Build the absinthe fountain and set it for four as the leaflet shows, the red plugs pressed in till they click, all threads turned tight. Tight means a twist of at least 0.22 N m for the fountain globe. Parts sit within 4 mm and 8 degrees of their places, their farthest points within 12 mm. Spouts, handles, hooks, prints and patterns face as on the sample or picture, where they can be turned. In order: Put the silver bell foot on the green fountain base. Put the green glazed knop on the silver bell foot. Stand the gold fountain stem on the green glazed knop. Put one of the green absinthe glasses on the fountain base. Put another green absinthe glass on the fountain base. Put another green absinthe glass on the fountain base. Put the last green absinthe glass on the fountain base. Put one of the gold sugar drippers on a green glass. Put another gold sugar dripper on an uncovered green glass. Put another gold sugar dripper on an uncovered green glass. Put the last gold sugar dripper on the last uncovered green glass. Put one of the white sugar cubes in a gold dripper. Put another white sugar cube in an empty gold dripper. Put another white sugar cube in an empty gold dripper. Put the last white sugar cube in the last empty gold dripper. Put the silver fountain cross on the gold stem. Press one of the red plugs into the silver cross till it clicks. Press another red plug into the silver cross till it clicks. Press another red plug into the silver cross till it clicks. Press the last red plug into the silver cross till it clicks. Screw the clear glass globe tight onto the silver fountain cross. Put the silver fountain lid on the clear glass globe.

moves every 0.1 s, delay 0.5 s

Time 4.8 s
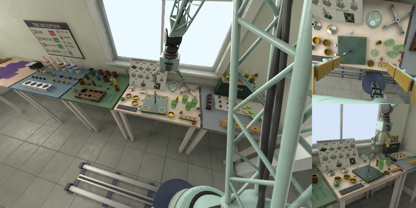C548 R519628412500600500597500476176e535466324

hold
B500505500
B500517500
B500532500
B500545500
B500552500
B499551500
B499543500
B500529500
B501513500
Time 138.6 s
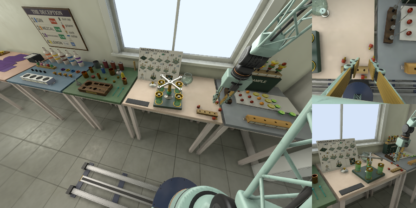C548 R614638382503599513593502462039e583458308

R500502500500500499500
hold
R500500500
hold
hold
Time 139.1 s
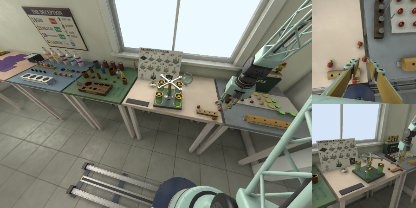C548 R623648379506599513589500454039e591463312

hold
R500504500
R501509500
R501515499
R500518499
R500516500
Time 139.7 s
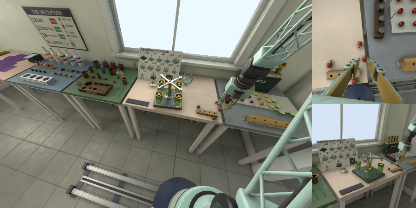C548 R623648379507599513589500454039e591463313

R500512500500500500462
R500506499
R500503500
hold
hold
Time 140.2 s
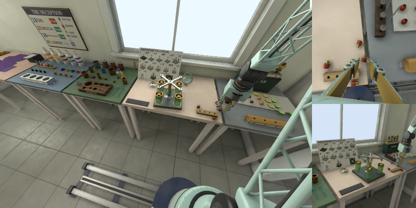C548 R623653378507599513589500454039e593466317

hold
hold
R500493500
R498484500500498500500
R488472501496493502500
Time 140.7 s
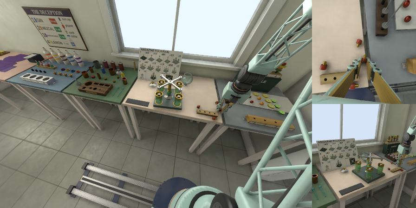C548 R623657378507599513589500454021e594468319

R476466503492488504500
R464465506487482505500
R456469507484477505500
R452473507482475504500
R452473507482474503500
R452472507482475502500
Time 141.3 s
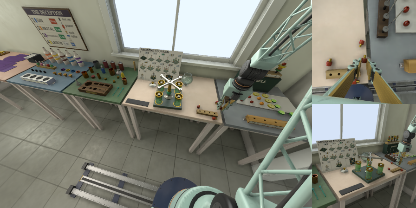C548 R620649379505599511591500459020e591465315

R452472507481475501500
R452472506481475499500
R453473507482475497500
R453473506482475495500
R452473507483475493500
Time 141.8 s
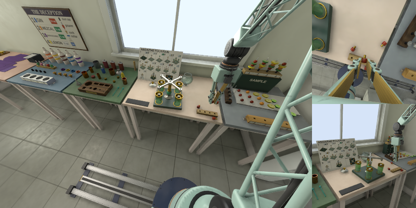C548 R598633382502599484600498500020e577462317

R452473507483475491500
R453472507484475490500
R454473507486475489500
R454474507487476488500
R454477507488476486500
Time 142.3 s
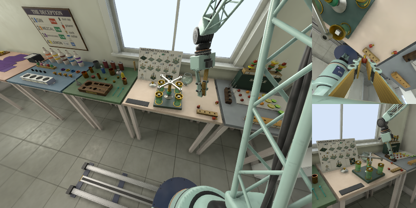C548 R574618385520589460590499544020e557467327

R454482507489475485500
R454488507491475484500
R452492507492474483500
R451498508494474482500
R450503508495473482500
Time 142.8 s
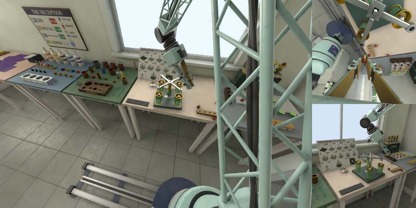C548 R550604389555572458562499578020e530472332

R450508509497473481500
R449511509499473481500
R452512508501474483500
R457511507502476485500
R470510505502483490500
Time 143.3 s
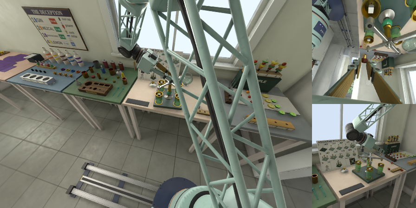C548 R526599392586547482521500598020e500480331

R483510503501491495500
R495508501500497499500
R499505501500499500500
R500503500
hold
